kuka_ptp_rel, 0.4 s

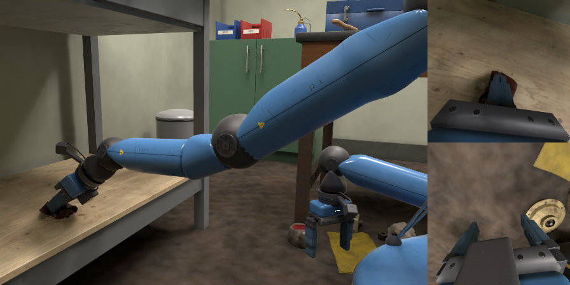R joints -41 18 84 0 -103 41, 432 90 157, 0 0 -100, 0 -100 0, 94. L joints 38 49 37 -19 -37 -155, 669 726 266, 47 61 -63, 79 -61 0, 2. Torso joints 16. Camera -259 666 590, 92 -35 -19, -36 -93 1

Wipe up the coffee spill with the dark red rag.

L: PTP_REL {A1 -1.16, A2 0.28, A3 0.81, A4 0.89, A5 -3.73, A6 0.10}
L: GRIP(0.0)
